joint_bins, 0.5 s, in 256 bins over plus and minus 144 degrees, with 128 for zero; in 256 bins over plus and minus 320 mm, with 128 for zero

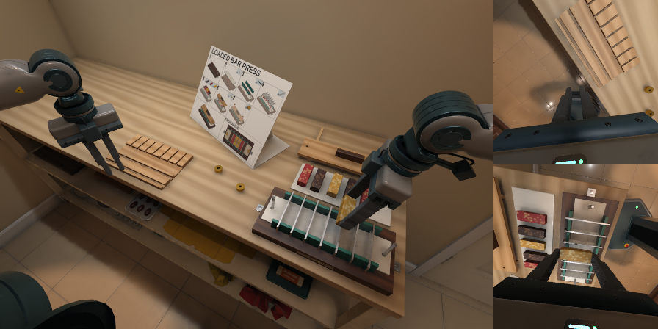R joints 92 42 -88 128 -88 81 6, 479 -121 125, 4 19 -98, -98 18 0, 80. L joints 125 85 -122 122 -86 91 90, 429 491 125, 0 0 -100, 80 -59 0, 20. Torso joints 700. Base. Camera 132 25 566, 67 20 -72, 29 -96 0

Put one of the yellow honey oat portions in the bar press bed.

126 128 127 129 125 127 129 153 128 128 128 128 128 128 128 39 128 128 128 128
